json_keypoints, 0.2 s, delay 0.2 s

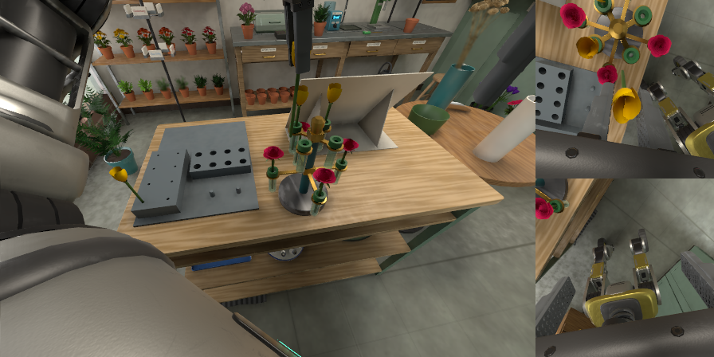R 327 -96 422, 0 0 -100, 0 -100 0, 110. L 417 162 389, 11 -11 -99, -74 -68 0, 24. Base. Head 30 48. Camera 108 39 484, 58 33 -74, 50 -87 0
{"right": {"points": [327.3, -96.5, 542.3, 327.5, -31.4, 422.3, 327.3, -161.4, 422.3]}, "left": {"points": [403.4, 175.9, 507.4, 400.5, 147.4, 388.9, 432.7, 176.9, 389.0]}, "base": [0.0, 0.0, 0.000], "head": [0.523, 0.838]}

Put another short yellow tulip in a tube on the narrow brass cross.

{"right": {"points": [327.2, -96.3, 542.4, 327.4, -31.2, 422.5, 327.2, -161.2, 422.3]}, "left": {"points": [417.6, 147.6, 506.2, 412.2, 120.0, 387.6, 445.8, 145.5, 387.7]}, "base": [-0.1, 0.0, 0.000]}
